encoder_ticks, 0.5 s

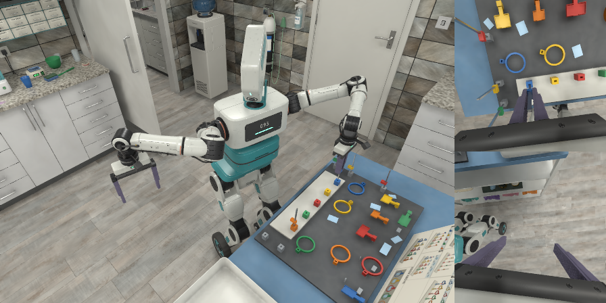R joints 117 16 67 98 61 100 59, 170 -603 234, 0 0 -100, 0 -100 0, 128. L joints 121 52 -112 111 -71 86 -110, 418 237 117, 0 0 -100, 26 -97 0, 13. Torso joints 326. Base. Camera 1039 -670 1079, -68 36 -64, 50 86 -5
3384,2226,2812,3158,2748,3183,2718,128,3425,2636,770,3312,1236,3026,799,13,326,0,0,2048

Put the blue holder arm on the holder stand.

3384,2226,2812,3158,2748,3183,2718,128,3398,2637,746,3330,1199,2988,811,0,326,0,0,2048
